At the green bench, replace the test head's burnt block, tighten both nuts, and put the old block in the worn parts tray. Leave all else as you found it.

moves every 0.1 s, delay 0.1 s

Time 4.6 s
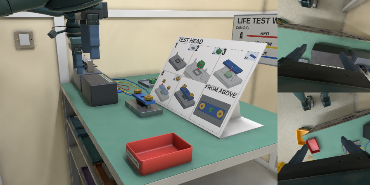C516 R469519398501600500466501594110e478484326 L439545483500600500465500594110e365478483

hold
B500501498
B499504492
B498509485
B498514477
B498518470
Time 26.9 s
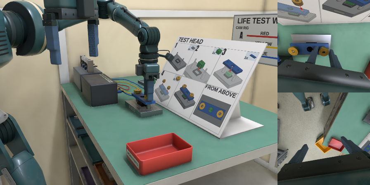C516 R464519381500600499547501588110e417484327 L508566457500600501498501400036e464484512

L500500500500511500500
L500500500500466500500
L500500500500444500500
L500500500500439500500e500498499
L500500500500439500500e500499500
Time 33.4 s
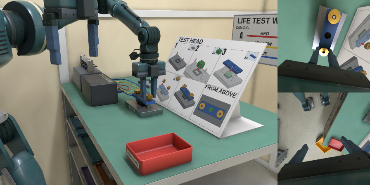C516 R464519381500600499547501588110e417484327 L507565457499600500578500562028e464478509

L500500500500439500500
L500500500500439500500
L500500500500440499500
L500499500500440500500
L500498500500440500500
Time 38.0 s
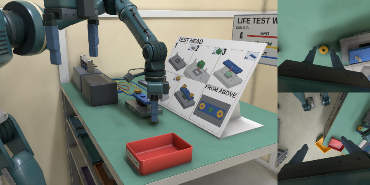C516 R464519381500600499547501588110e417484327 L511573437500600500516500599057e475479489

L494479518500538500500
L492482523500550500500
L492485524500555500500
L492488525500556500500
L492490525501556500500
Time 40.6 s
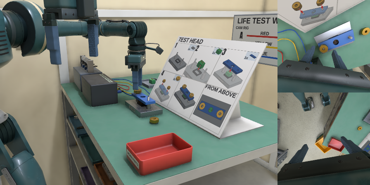C516 R464519381500600499547501588110e417484327 L498562478501600500478500402057e445506532

L500511500500500500460
L500509500500500500460
L500506500500500500460
L500503500500500500460
L500501500500500500466
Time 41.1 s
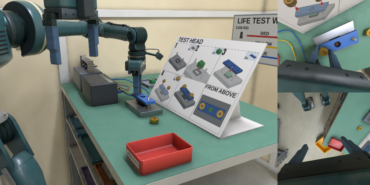C516 R464519381500600499547501588110e417484327 L498566479501600500479500402029e445506532

hold
hold
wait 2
L500500500500475500500
L500500500500450500500
L500500500500440500500
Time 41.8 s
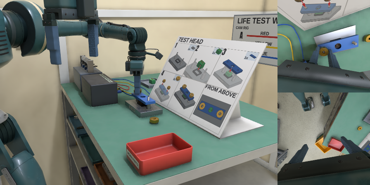C516 R464519381500600499547501588110e417484327 L498566479500600501525500403028e445506532

L500500500500440500500
L500500500500440500500
L500500500500440500500
L500500500500440500500
L500500500500439500500
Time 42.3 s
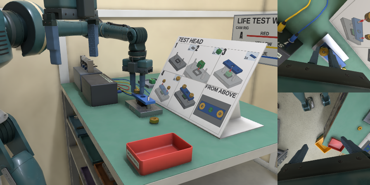C516 R464519381500600499547501588110e417484327 L498566479500600501595500468028e445506532

L500500500500439500500
L500500500500440500500
L500500500500440500500
L500500500500440500500
L500500500500440500500
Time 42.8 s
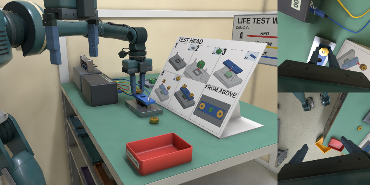C516 R464519381500600499547501588110e417484327 L497566479499600500562500579028e445506532

L500500500500439500500
L500500500500439500500
L500500500500440500500
L500500500500440500500
L500500500500440500500
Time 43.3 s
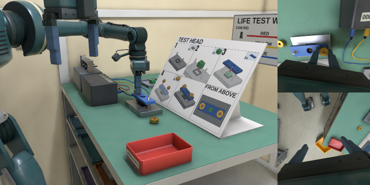C516 R464519381500600499547501588110e417484327 L497566478500600499467500594028e445506532

L500500500500439500500
L500500500500439500500
L500500500500440500500
L500500500500440500500e500498500
L500500500500440500500e500498500
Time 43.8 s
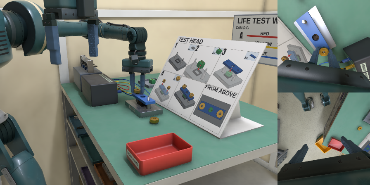C516 R464519381500600499547501588110e417484327 L498566478500600499401500512028e445506532

L500500500500443500500e500499500
L500500500500464500500
L500500500500487500500
hold
hold
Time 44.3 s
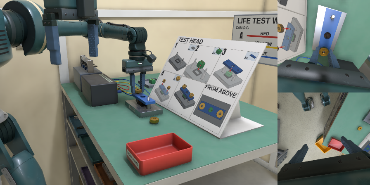C516 R464519381500600499547501588110e417484326 L498566478501600500409500459028e445506532

L500500500500525500514
L500500500500549500507
L500500500500559500500
L500500500500560500500
L500500500500561500500
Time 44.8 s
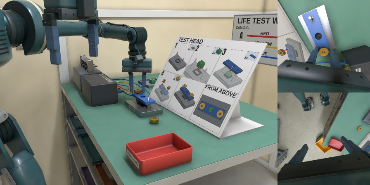C516 R464519381500600499547501588110e417484327 L498566478500600499411501546035e445506532

L500500500500561500500
L500500500500560500500
L500500500500560500500
L500500500500560500500
L500500500500560500500
